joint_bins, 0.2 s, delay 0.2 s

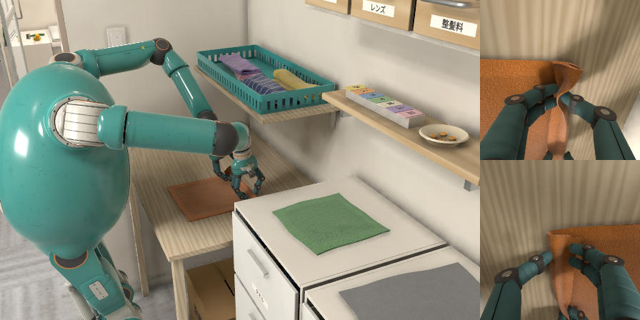R joints 81 32 -86 79 72 -66 -112, 522 -57 30, 17 3 -98, -98 1 -17, 24, tips 0 -20 144, 12 21 146, -12 20 146. L joints 99 35 -119 92 -112 41 93, 517 98 25, 34 -3 -94, 94 0 34, 3, tips 0 9 143, 12 -10 145, -12 -11 145. Torso joints 485. Base. Camera -68 -1414 868, 34 83 -43, 92 -39 -3

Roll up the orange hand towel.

128 129 126 134 122 130 135 33 128 126 129 128 128 129 128 128 129 128 128 128 128 128 128 128 0 128 128 128 128 128 128 128 128 128 128 128 128 128
